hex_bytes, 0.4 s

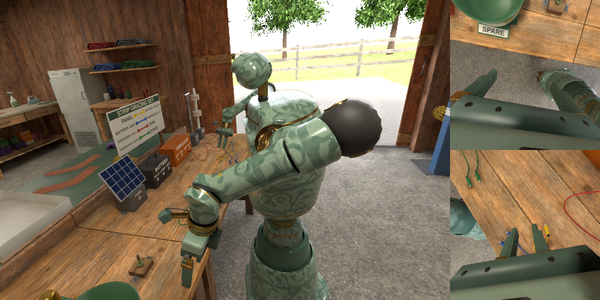R -75 563 1365, -29 87 -39, -78 2 62, 28. L -112 471 415, -23 97 8, 30 -1 95, 110. Base. Camera 669, -4 40 92, 100 9 0

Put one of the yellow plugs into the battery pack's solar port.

642A5D8CC7FC7F47F1BDE800800800800800800000800800800
